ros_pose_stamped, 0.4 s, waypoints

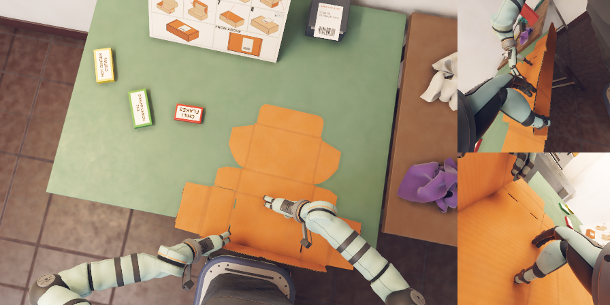R 417 -23 794, 0 0 -100, 27 96 1, 67, tips 12 -1 105, 17 77 105, 3 79 104. L 282 143 837, 6 -7 -100, -61 79 -9, 56, tips 12 -5 105, 18 -74 106, 4 -73 105. Base. Camera 313 107 2160, 18 4 -98, 19 -98 0
right_pose: {position: {x: 0.4167, y: -0.0228, z: 0.7941}, orientation: {x: 0.136, y: 0.991, z: 0.003, w: 0.001}}
right_gripper: {position: 0.0667}
right_thumb: {thumb_x: 0.0119, thumb_y: -0.0013, thumb_z: 0.1051}
right_index: {index_x: 0.0173, index_y: 0.0771, index_z: 0.1054}
right_middle: {middle_x: 0.0033, middle_y: 0.0788, middle_z: 0.1045}
left_pose: {position: {x: 0.2824, y: 0.1428, z: 0.8370}, orientation: {x: -0.321, y: 0.946, z: -0.044, w: 0.015}}
left_gripper: {position: 0.0556}
left_thumb: {thumb_x: 0.0122, thumb_y: -0.0053, thumb_z: 0.1048}
left_index: {index_x: 0.0177, index_y: -0.0738, index_z: 0.1055}
left_middle: {middle_x: 0.0036, middle_y: -0.0732, middle_z: 0.1052}
base: {forward: 0.0000, left: 0.0000, turn_left: 0.000}

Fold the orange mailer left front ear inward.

right_pose: {position: {x: 0.4156, y: -0.0250, z: 0.7836}, orientation: {x: 0.136, y: 0.991, z: -0.001, w: -0.001}}
right_gripper: {position: 0.0518}
right_thumb: {thumb_x: 0.0128, thumb_y: 0.0029, thumb_z: 0.1056}
right_index: {index_x: 0.0172, index_y: 0.0762, index_z: 0.1064}
right_middle: {middle_x: 0.0033, middle_y: 0.0771, middle_z: 0.1056}
left_pose: {position: {x: 0.3423, y: 0.1261, z: 0.8318}, orientation: {x: -0.277, y: 0.960, z: -0.045, w: 0.009}}
left_gripper: {position: 0.0555}
left_thumb: {thumb_x: 0.0121, thumb_y: -0.0054, thumb_z: 0.1048}
left_index: {index_x: 0.0177, index_y: -0.0739, index_z: 0.1055}
left_middle: {middle_x: 0.0036, middle_y: -0.0724, middle_z: 0.1052}
base: {forward: 0.0001, left: -0.0001, turn_left: 0.000}
